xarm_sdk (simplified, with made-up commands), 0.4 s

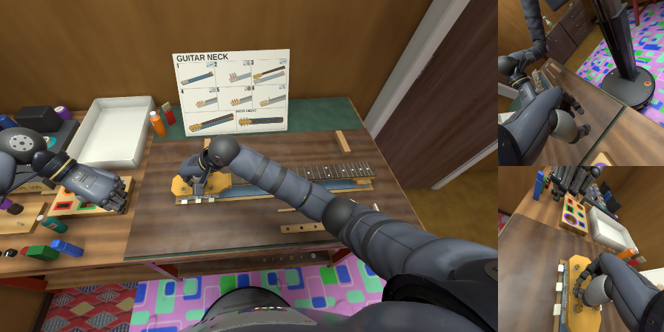R 478 95 923, -1 0 -100, 48 88 0, 1, tips 15 35 124, 16 57 126, 7 45 63, -10 43 56, -22 42 51. L 406 295 984, 0 0 -100, 41 91 0, 11, tips 15 -29 124, 15 -65 125, 7 -43 74, -10 -40 66, -22 -39 60. Base. Head -9 54. Camera 122 -11 1492, 58 -9 -81, -16 -99 0
right.set_servo_cartesian([478.0, 95.1, 923.1, 180.0, -0.5, 151.3])
right.set_gripper_position(7)
right.move_thumb(15.4, 35.1, 124.0)
right.move_index(15.9, 56.8, 125.7)
right.move_middle(6.6, 45.1, 62.8)
right.move_ring(-10.4, 43.1, 56.0)
right.move_little(-21.9, 41.5, 51.2)
left.set_servo_cartesian([406.0, 294.6, 983.6, 180.0, -0.1, 155.7])
left.set_gripper_position(94)
left.move_thumb(14.8, -28.5, 124.4)
left.move_index(15.3, -65.1, 124.9)
left.move_middle(6.6, -43.3, 73.9)
left.move_ring(-9.7, -40.5, 66.3)
left.move_little(-21.7, -38.7, 59.9)
base.move(0.0, 0.0, 0.0)
head.move(-9.0, 54.0)

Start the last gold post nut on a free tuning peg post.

right.set_servo_cartesian([478.3, 94.1, 921.0, 180.2, 0.1, 100.1])
right.set_gripper_position(1)
right.move_thumb(17.8, 50.9, 118.3)
right.move_index(18.5, 41.2, 119.7)
right.move_middle(6.6, 44.9, 63.0)
right.move_ring(-10.8, 42.6, 55.6)
right.move_little(-21.4, 41.5, 51.2)
left.set_servo_cartesian([406.5, 294.8, 983.4, 180.0, -0.1, 155.7])
left.set_gripper_position(91)
left.move_thumb(14.7, -28.6, 124.1)
left.move_index(14.9, -64.7, 124.8)
left.move_middle(6.5, -43.3, 73.6)
left.move_little(-21.5, -38.8, 60.0)
